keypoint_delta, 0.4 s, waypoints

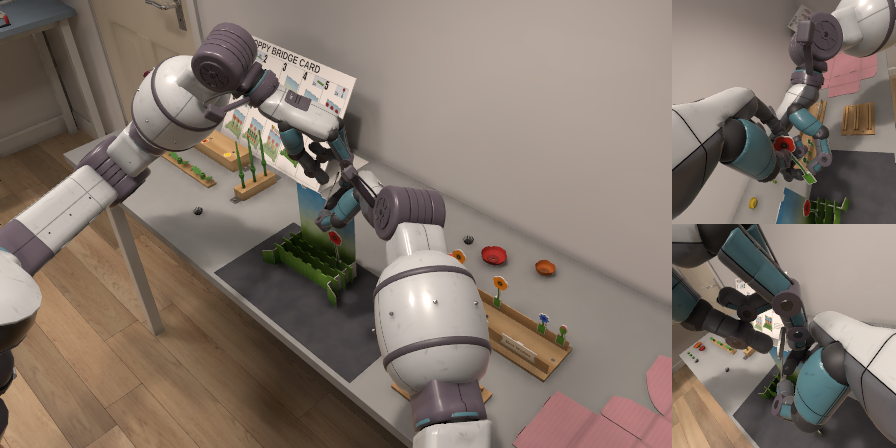R -49 682 851, -73 64 26, 37 4 93, 2, tips 25 41 133, 27 71 135, 9 56 80. L -49 598 850, 14 99 4, -98 13 17, 0, tips 24 -59 149, 30 -96 155, 8 -54 93. Base. Camera 922, -3 64 77, 100 4 0

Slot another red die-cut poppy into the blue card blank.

R500500500502501505498500496t500503499i501497499m500500500 L499503501501500500501500500t501496498i500502500m500500500 B500500500
